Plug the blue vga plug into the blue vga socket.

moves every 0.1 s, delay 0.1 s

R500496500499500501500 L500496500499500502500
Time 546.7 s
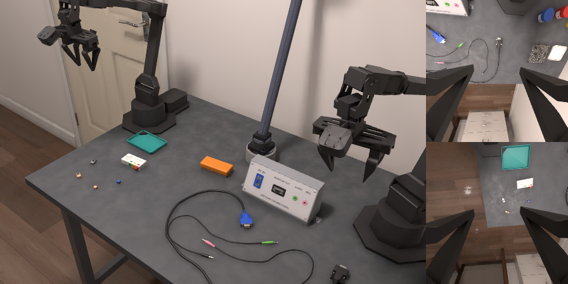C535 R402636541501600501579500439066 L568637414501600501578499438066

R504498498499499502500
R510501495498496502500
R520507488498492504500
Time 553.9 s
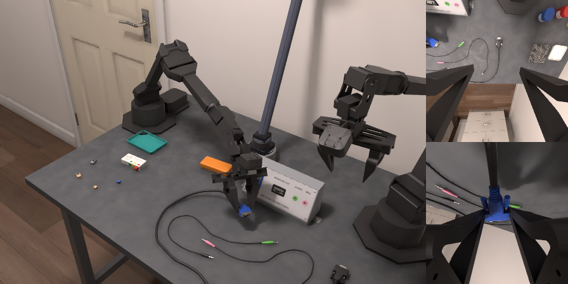C535 R523697449515572432591516537033 L568637413501600501578499438066

R498471495
R498472495495499498500
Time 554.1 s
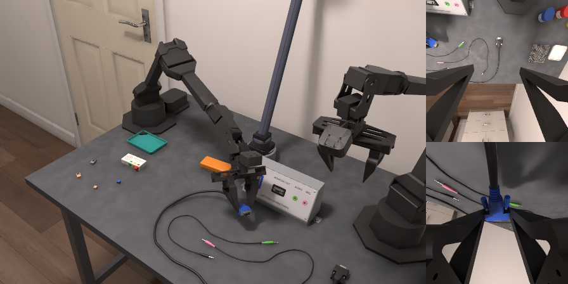C535 R523696449515571432590518539033 L568637413501600501578499438066

hold
hold
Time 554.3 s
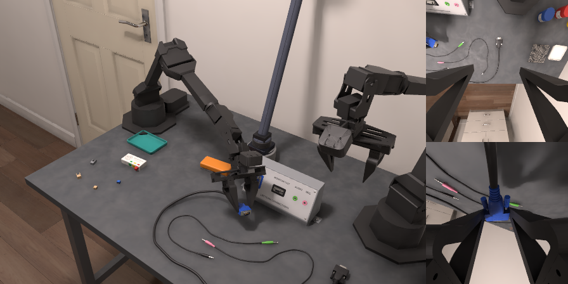C535 R523696449516571432590518540033 L568637413501600501578499438066

hold
R500472496495498498500
R501471497493495499500
R501469498491491502500
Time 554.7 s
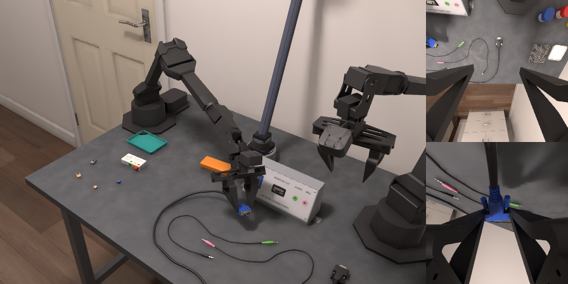C535 R523696449516571432590519540033 L568637413501600501578499438066

R501467498488487504500
R500466497486484506500
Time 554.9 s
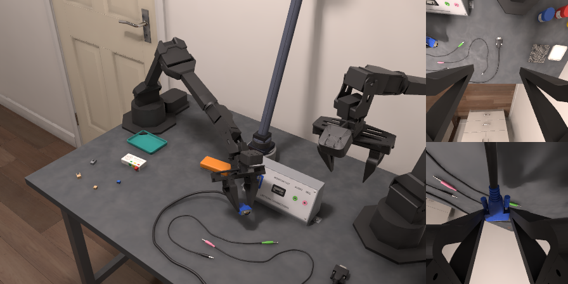C535 R523696449518570431587522544033 L568637413501600501578499438066

R500465497485482507500
R499465498484481507500
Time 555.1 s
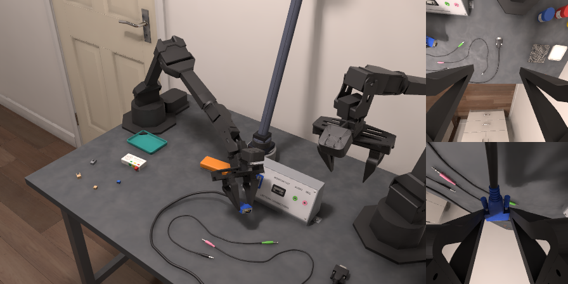C535 R524695450520568429583526549033 L568637413501600501578499438066

R499465498483480507500
R499466499483480507500
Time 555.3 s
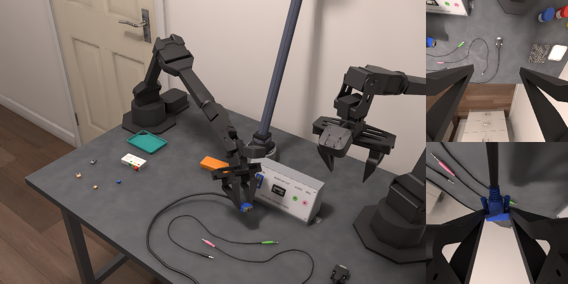C535 R524694450524565428576534555033 L568637413501600501578499438066

R500467500483480508500
R500468500483480508500
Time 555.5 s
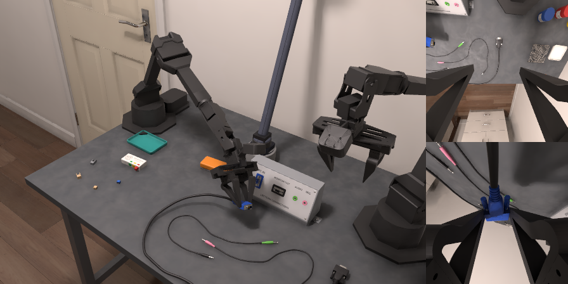C535 R524692450530560426566543562033 L568637413501600501578499438066

R500468501483480508500
R500468501483480507500
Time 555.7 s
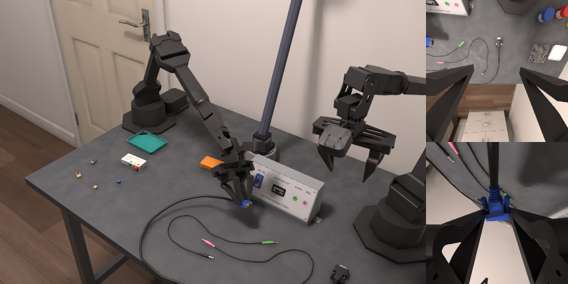C535 R524691451534558426558549565033 L568637413501600501578499438066

R500468501483480507500
R501469502483480507500
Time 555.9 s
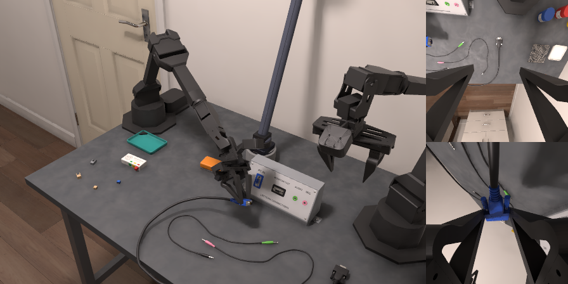C535 R524690451539555426548556567033 L568637413501600501578499438066

R501470503482480507500
R501471503482480507500
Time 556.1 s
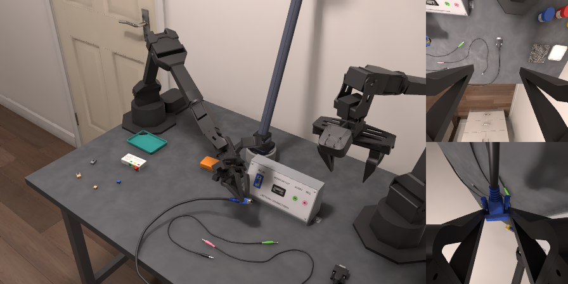C535 R524689452546551427535565568033 L568637413501600501578499438066

R501471503481480506500
R501472504481480506500
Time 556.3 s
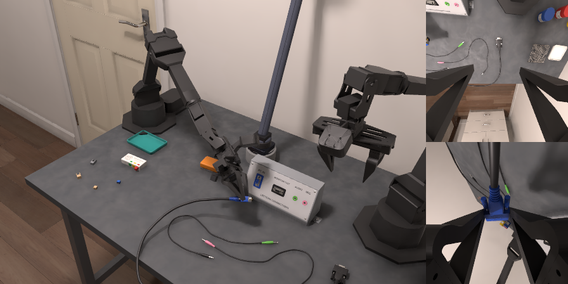C535 R525689453551548429524571566033 L568637413501600501578499438066

R501473504482480506500
R502478505482480506500
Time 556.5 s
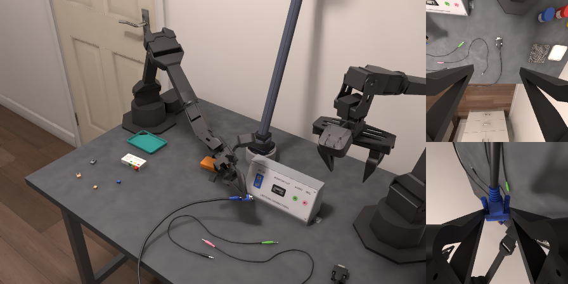C535 R525688454557545431514577562033 L568637413501600501578499438066

R502484505483480506500
R502488505483480506500
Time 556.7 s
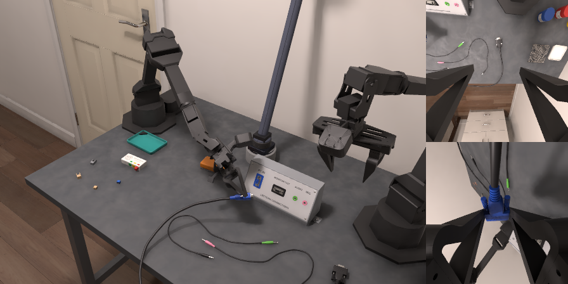C535 R526688455562543434503582557033 L568637413501600501578499438066

R502492506484480506500
R503493505483481505500
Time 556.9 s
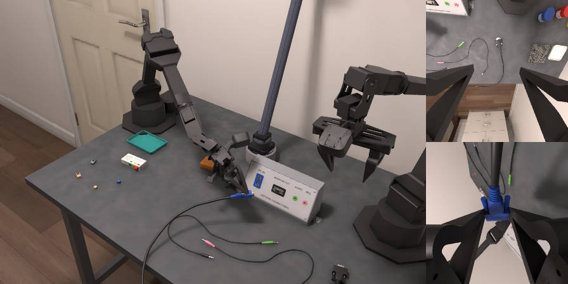C535 R526687456568540438495587550033 L568637413501600501578499438066

R503491504482481505500
R504488504482481504500
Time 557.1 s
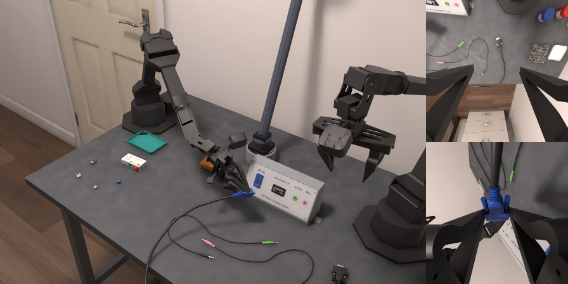C535 R527687457571538441488589544033 L568637413501600501578499438066

R503487504482480504500
R503486503481480503500
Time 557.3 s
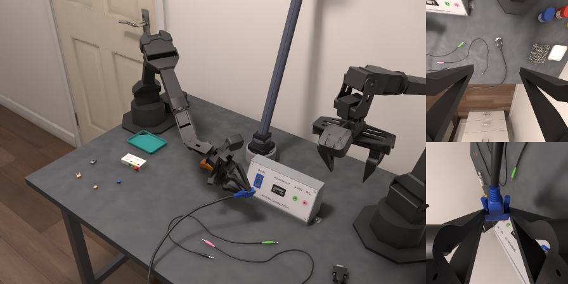C535 R527687458576536446481592535033 L568637413501600501578499438066

R503486503480480502500
R504487504480481502500
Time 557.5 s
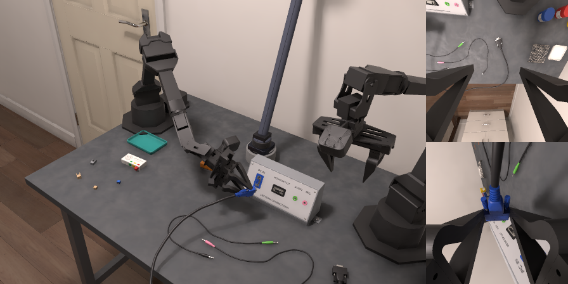C535 R528688460581534452475594525033 L568637413501600501578499438066

R504488504480481501500
R505488505480480501500
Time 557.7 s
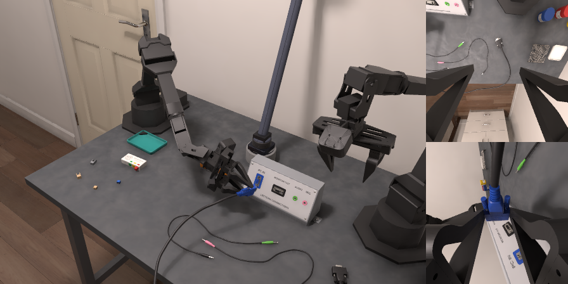C535 R528688461586531459471595510033 L568637413501600501578499438066

R504489505480480500500
R503489505480481500500
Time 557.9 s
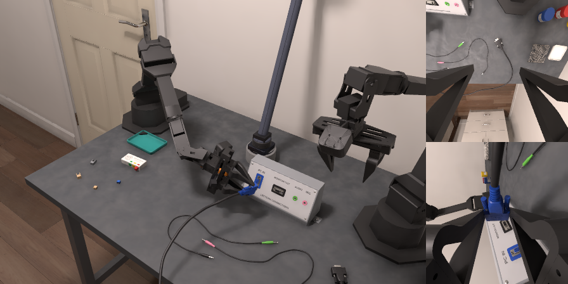C535 R529688463589529464469595501033 L568637413501600501578499438066

R503489505481481499500
R503489505481482499500
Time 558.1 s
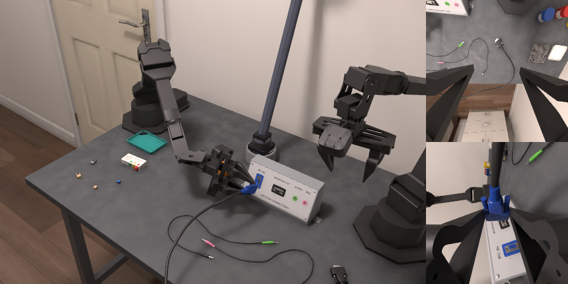C535 R530689465592527473469594486033 L568637413501600501578499438066

R503490504483483498500
R502490502485487498500
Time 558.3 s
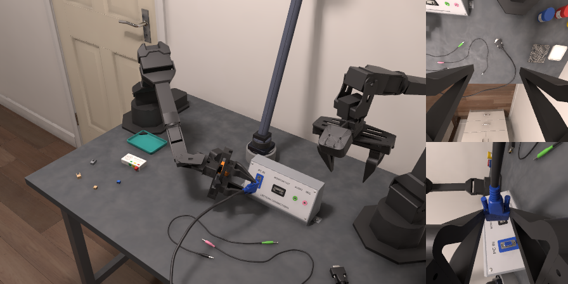C535 R530689466595525480471592476033 L568637413501600501578499438066

R501489500488490498500
R500488498
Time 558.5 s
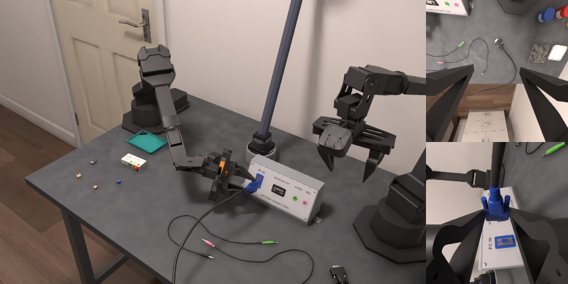C535 R531690467596524485472591469033 L568637413501600501578499438066

hold
hold
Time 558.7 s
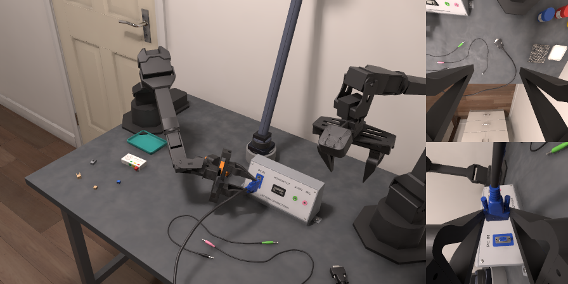C535 R531690468597523488474590465033 L568637413501600501578499438066

hold
hold
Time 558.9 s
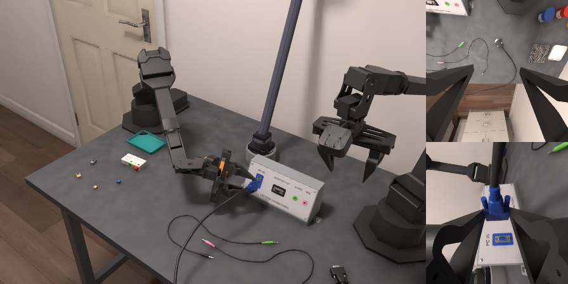C535 R531690468597523489474590464033 L568637413501600501578499438066

hold
hold
